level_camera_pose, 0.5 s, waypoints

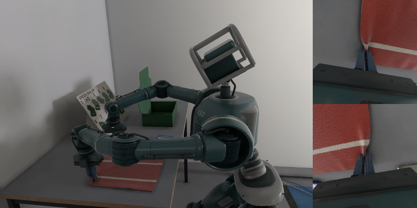R -239 585 1176, 7 100 -2, -98 7 17, 5. L -297 585 868, 8 100 -1, 97 -8 -21, 4. Base. Camera 600, -2 30 95, 100 5 0
R440646544507600498402507517005 L426646467508600499597492479004 B500500500

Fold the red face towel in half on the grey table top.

R446636543508600497402509517003 L432636466510599498597489479002
